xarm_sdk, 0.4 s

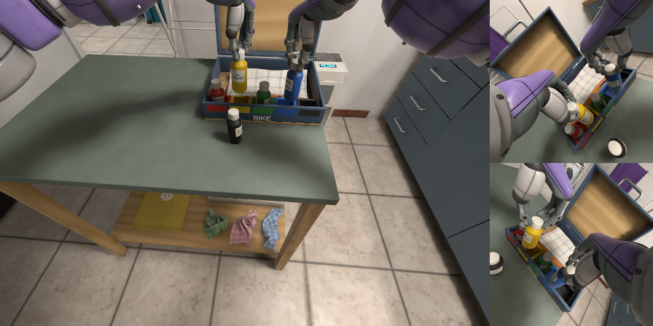R 658 -66 172, 0 0 -100, 92 38 0, 18, tips 15 28 124, 22 60 126, 5 61 125, -13 54 122. L 658 59 190, -1 0 -100, -93 37 1, 18, tips 15 -30 124, 21 -63 125, 4 -63 126, -12 -58 121. Base. Head 5 52. Camera 189 6 397, 61 5 -79, 9 -100 0
right.set_servo_cartesian([658.3, -66.3, 172.3, -179.8, -0.1, 112.4])
right.set_gripper_position(159)
right.move_thumb(15.0, 27.8, 124.4)
right.move_index(21.7, 60.2, 126.0)
right.move_middle(4.6, 61.3, 125.2)
right.move_ring(-12.6, 54.2, 121.7)
left.set_servo_cartesian([658.4, 58.8, 189.5, 179.6, -0.1, -111.8])
left.set_gripper_position(160)
left.move_thumb(15.4, -29.9, 124.0)
left.move_index(20.7, -62.6, 125.3)
left.move_middle(3.8, -63.3, 125.6)
left.move_ring(-12.3, -57.6, 121.3)
base.move(0.0, 0.0, 0.0)
head.move(5.0, 52.0)

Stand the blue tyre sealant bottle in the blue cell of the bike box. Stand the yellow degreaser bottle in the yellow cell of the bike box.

right.set_servo_cartesian([679.1, -60.5, 163.3, -180.1, 0.0, 112.4])
right.set_gripper_position(27)
right.move_thumb(18.0, 43.9, 120.4)
right.move_index(20.4, 50.2, 122.8)
right.move_middle(4.7, 56.5, 123.3)
right.move_ring(-12.6, 54.4, 121.7)
left.set_servo_cartesian([677.8, 58.6, 164.7, 179.9, 0.0, -111.7])
left.set_gripper_position(29)
left.move_thumb(16.2, -42.9, 120.2)
left.move_index(20.3, -55.1, 123.0)
left.move_middle(4.7, -57.4, 123.5)
left.move_ring(-12.3, -58.3, 121.3)
base.move(0.1, 0.0, 0.0)
head.move(5.1, 52.0)
